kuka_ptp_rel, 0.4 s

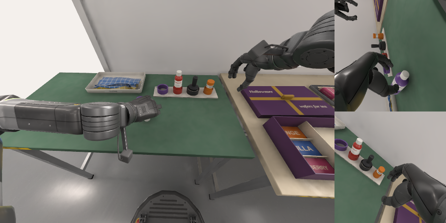R joints 126 63 -94 118 -106 72 -127, 514 -242 1033, 18 2 -98, 98 10 18, 51, tips 15 14 125, 24 79 125, 7 79 125, -10 40 66, -22 39 59. L joints 102 47 -89 141 42 -74 21, 442 98 927, 61 27 -74, -40 92 0, 50, tips 15 -14 124, 24 -79 125, 6 -80 125, -10 -40 66, -21 -39 59. Torso joints 191. Base. Camera 152 2 1271, 66 2 -75, 3 -100 0

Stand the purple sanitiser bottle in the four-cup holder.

R: GRIP(50.1)
L: PTP_REL {A1 -3.57, A2 0.74, A3 -1.96, A4 -0.70, A5 -5.02, A6 1.78, A7 -0.14}
L: GRIP(39.9)
L: SET_thumb({thumb_x -0.1, thumb_y -5.0, thumb_z 0.0})
L: SET_index({index_x 0.0, index_y 5.1, index_z 0.0})
L: SET_middle({middle_x 0.0, middle_y 5.1, middle_z 0.0})
